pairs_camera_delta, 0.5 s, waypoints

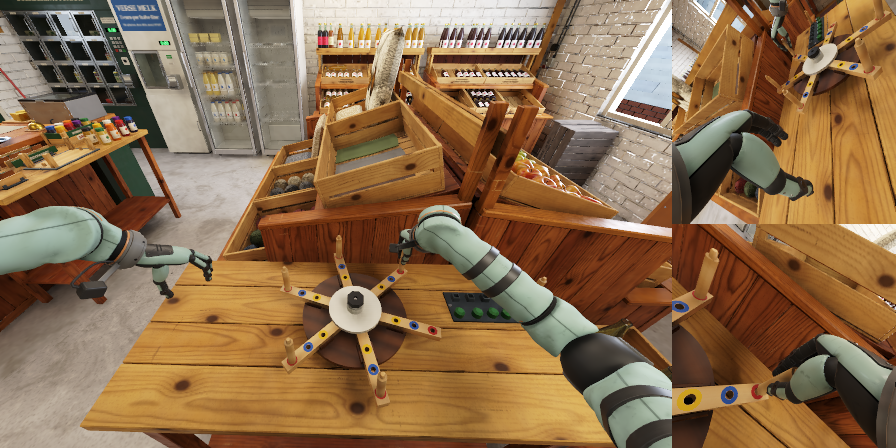R 176 89 649, -4 79 62, 1 -62 79, 8, tips 13 29 105, 17 50 106, 2 49 106. L -298 121 500, 0 79 61, -78 38 -49, 58, tips 13 -3 105, 18 -75 105, 3 -75 105. Base. Head 1 32. Camera 1412, 0 -79 -61

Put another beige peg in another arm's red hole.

R: position x=+1 y=+7 z=+7 grip=-8 thumb thumb_x=+0 thumb_y=+14 thumb_z=-5 index index_x=+0 index_y=-8 index_z=-2 middle middle_x=+1 middle_y=-7 middle_z=-3 | L: position x=+0 y=+0 z=+0 grip=+1 thumb thumb_x=+1 thumb_y=+0 thumb_z=+0 index index_x=+0 index_y=+0 index_z=+0 middle middle_x=+0 middle_y=+0 middle_z=+1 | base forward=+0 left=+1 turn_left=+0.0 | head pan=+0.3 tilt=-0.1
